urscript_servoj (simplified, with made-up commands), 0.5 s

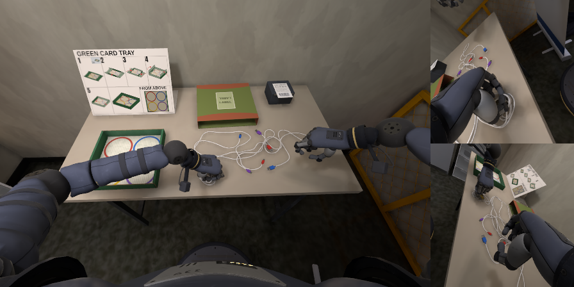R joints 54 82 -74 109 123 -41 -65, 435 -299 959, 7 16 -98, 39 90 18, 8, tips 17 30 106, 18 64 108, 6 43 74, -10 40 66, -21 39 60. L joints 46 34 -79 103 63 -48 -19, 411 13 825, 0 0 -100, -15 99 0, 0, tips 18 -40 106, 19 -53 107, 7 -45 64, -11 -42 57, -22 -41 52. Torso joints 763. Base. Head 0 54. Camera 123 0 1464, 58 0 -81, 0 -100 0
right: servoj([0.9363, 1.4387, -1.2962, 1.9022, 2.1437, -0.7219, -1.1337])
right: rq_move(233)
right: set_thumb([0.017, 0.030, 0.106])
right: set_index([0.018, 0.064, 0.108])
right: set_middle([0.006, 0.043, 0.074])
right: set_ring([-0.010, 0.040, 0.066])
right: set_little([-0.021, 0.039, 0.060])
left: servoj([0.7968, 0.5993, -1.3763, 1.7957, 1.0918, -0.8366, -0.3279])
left: rq_move(255)
left: set_thumb([0.018, -0.040, 0.106])
left: set_index([0.019, -0.053, 0.107])
left: set_middle([0.007, -0.045, 0.064])
left: set_ring([-0.011, -0.042, 0.057])
left: set_little([-0.022, -0.041, 0.052])
set_torso([0.763])
set_base([0.000, 0.000, 0.0000])
set_head([0.0001, 0.9484])

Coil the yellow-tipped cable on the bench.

right: servoj([0.9362, 1.4390, -1.2963, 1.9020, 2.1443, -0.7217, -1.1347])
right: rq_move(234)
right: set_thumb([0.018, 0.031, 0.107])
right: set_index([0.018, 0.064, 0.107])
right: set_ring([-0.010, 0.041, 0.065])
right: set_little([-0.021, 0.040, 0.060])
left: servoj([0.5419, 0.5115, -1.1886, 1.9192, 0.3675, -1.0777, 0.5566])
left: set_thumb([0.018, -0.044, 0.104])
left: set_index([0.019, -0.049, 0.106])
left: set_little([-0.021, -0.041, 0.053])
set_base([0.000, 0.000, -0.0003])
